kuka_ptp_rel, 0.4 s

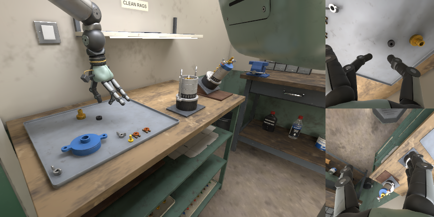R joints 140 36 -123 120 -70 34 79, 449 -182 363, 0 0 -100, 0 100 0, 126, tips 0 -75 145, 23 74 147, 0 74 147, -23 74 147. L joints 100 68 -122 98 -64 1 8, 485 447 98, 5 -2 -100, 36 93 -1, 35, tips 0 27 145, 23 -103 129, 0 -25 147, -23 -100 132. Torso joints 832. Base. Camera -153 219 343, 92 -2 -40, -2 -100 2

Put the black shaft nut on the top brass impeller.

R: PTP_REL {A1 0.06, A2 0.12, A3 0.00, A4 0.14, A5 -0.01, A6 -0.03, A7 0.03}
L: PTP_REL {A1 -5.71, A2 -0.98, A3 -0.90, A4 -8.15, A5 6.29, A6 1.64, A7 -6.72}
L: GRIP(35.0)
